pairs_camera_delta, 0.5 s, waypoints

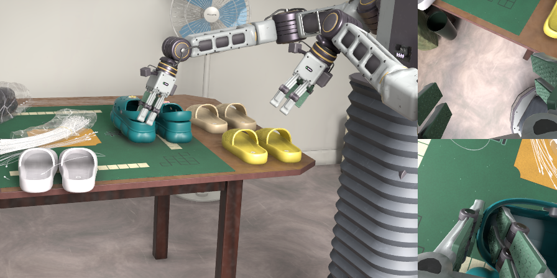R -197 -69 1989, -43 90 2, -41 -21 89, 20. L 189 -84 1602, -53 76 38, 38 -19 90, 112. Camera 585, 6 -96 -28

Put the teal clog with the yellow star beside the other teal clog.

R: position x=+0 y=+7 z=+1 rotation rx=+0.6 ry=+0.1 rz=+0.7 grip=+25 | L: position x=+0 y=+0 z=+0
